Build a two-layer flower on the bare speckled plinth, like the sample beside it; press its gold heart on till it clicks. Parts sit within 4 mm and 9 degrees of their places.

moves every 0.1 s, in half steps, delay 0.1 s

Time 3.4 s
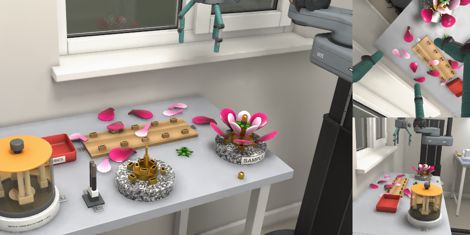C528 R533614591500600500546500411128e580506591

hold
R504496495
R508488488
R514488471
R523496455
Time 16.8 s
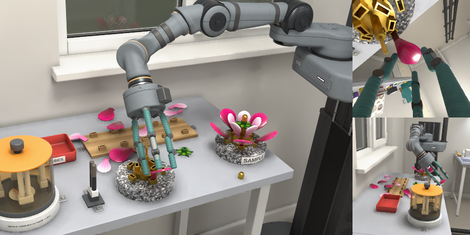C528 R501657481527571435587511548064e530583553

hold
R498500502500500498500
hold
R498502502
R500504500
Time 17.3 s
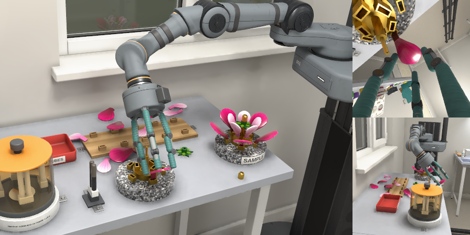C528 R500657482527571435587510548064e530584553

R500506500
R500506498
R498506500
hold
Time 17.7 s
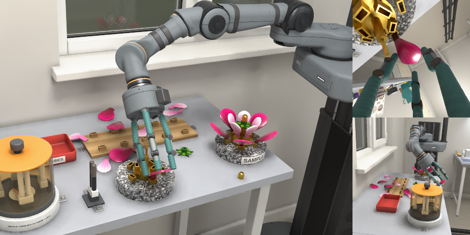C528 R500658482527571435587510548064e530585553

hold
hold
R500506500
R502512500
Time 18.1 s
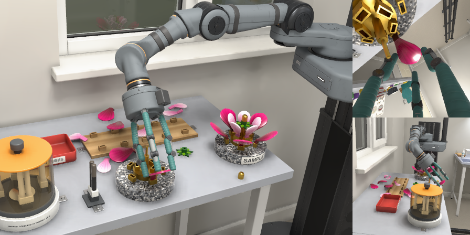C528 R500659482527571435587510548064e530585553

R502512500
R500508500500498500510
hold
hold
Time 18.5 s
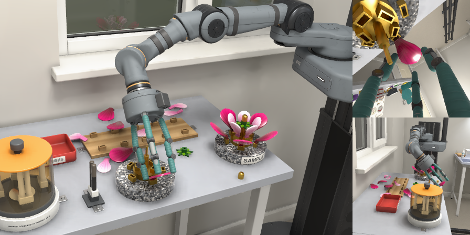C528 R500660482528571435587510549074e530587553

hold
R500496504
R495484516
R486470529502502500500
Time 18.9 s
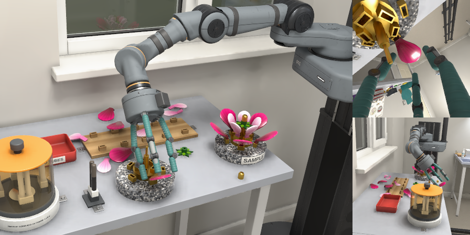C528 R500659483528571435587510549074e530586554

R477466549510508505500
R470472562520516507503
R468484564526520508500
R468498560530522508500
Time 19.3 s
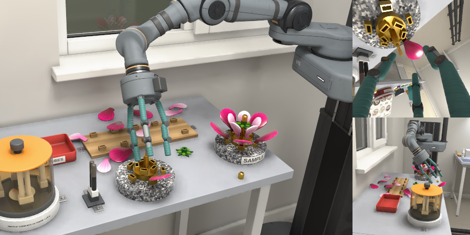C528 R493653497516581444592509539077e530573560

R468510554529522510500
R468514554529522512500
R468514554527524512500
R468516552525524512500
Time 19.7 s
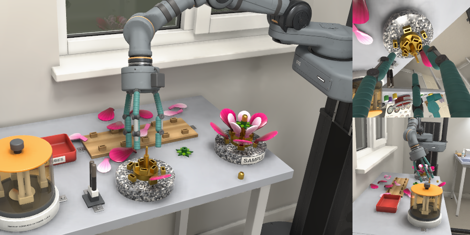C528 R487656507503591458596509526077e533564560

R468520552527524514500
R468524552527524516500
R469526550525526516500
R468530552523526516500
